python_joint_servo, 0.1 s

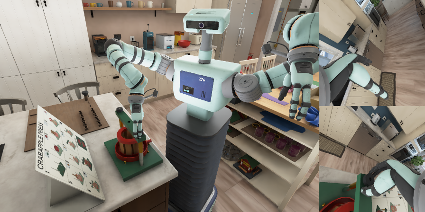R joints 109 54 -97 113 -116 52 -141, 459 -31 214, 0 0 -100, 78 63 0, 42, tips 13 12 104, 18 66 105, 4 67 105. L joints 53 134 -18 122 140 -93 79, 311 392 422, 0 0 -100, -91 -42 0, 81, tips 13 10 103, 18 -89 104, 3 -90 105. Torso joints 331. Base. Camera 836 380 644, -67 -55 -49, -64 77 1
right.servo_j([1.911, 0.948, -1.688, 1.976, -2.022, 0.903, -2.456])
right.gripper.move(0.042)
right.move_thumb(0.013, 0.012, 0.104)
right.move_index(0.018, 0.066, 0.105)
right.move_middle(0.004, 0.067, 0.105)
left.servo_j([0.927, 2.346, -0.321, 2.126, 2.446, -1.620, 1.380])
left.gripper.move(0.081)
left.move_thumb(0.013, 0.010, 0.103)
left.move_index(0.018, -0.089, 0.104)
left.move_middle(0.003, -0.090, 0.105)
torso.move(0.331)
base.move(0.000, 0.000, 0.000)

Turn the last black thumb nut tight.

right.servo_j([1.910, 0.947, -1.688, 1.974, -2.020, 0.905, -2.453])
right.gripper.move(0.040)
right.move_thumb(0.013, 0.015, 0.104)
right.move_index(0.018, 0.064, 0.105)
right.move_middle(0.004, 0.064, 0.105)
left.servo_j([0.925, 2.346, -0.320, 2.126, 2.445, -1.620, 1.381])
